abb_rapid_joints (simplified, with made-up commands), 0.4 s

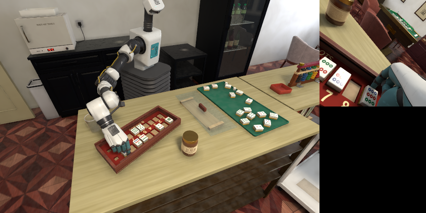R joints 38 65 65 70 -65 -20, 515 -676 32, 9 0 -100, 99 -9 9, 24, tips 15 20 124, 14 72 126, 6 45 62, -10 43 56, -22 41 51. Torso joints 203. Base. Camera 941 -913 611, -53 60 -60, 76 64 -3
MoveAbsJ [37.7,64.6,64.8,69.9,-64.8,-19.5], v10, fine, tool0;
g_MoveTo 24.3;
Set_thumb [14.6,19.5,124.5];
Set_index [14.5,72.4,125.6];
Set_middle [6.5,45.3,62.4];
Set_ring [-10.1,42.5,56.0];
Set_little [-21.9,41.4,50.8];
Set_torso [203.1];
Set_base [0.0,0.0,0.0];

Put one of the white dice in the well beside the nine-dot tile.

MoveAbsJ [38.3,66.7,67.7,70.8,-67.0,-17.4], v80, fine, tool0;
g_MoveTo 28.9;
Set_thumb [14.7,16.1,124.5];
Set_index [14.5,76.5,125.7];
Set_middle [6.5,43.7,68.5];
Set_ring [-10.1,42.0,59.1];
Set_little [-21.8,40.4,53.8];
